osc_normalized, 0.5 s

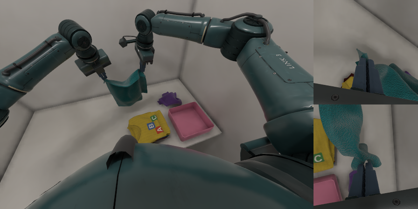R 598 -65 1105, 23 13 -96, 95 17 25, 2. L 580 126 1103, 38 1 -92, 40 -90 16, 2. Base. Head -14 50. Camera 104 -19 1401, 62 -16 -77, -24 -97 0

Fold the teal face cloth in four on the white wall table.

[0.000, 0.000, 0.000, 0.000, 0.000, 0.000, 1.00, 0.000, 0.000, 0.000, 0.000, 0.000, 0.000, 1.00, 0.000, 0.000, 0.000, 0.000, 0.000]
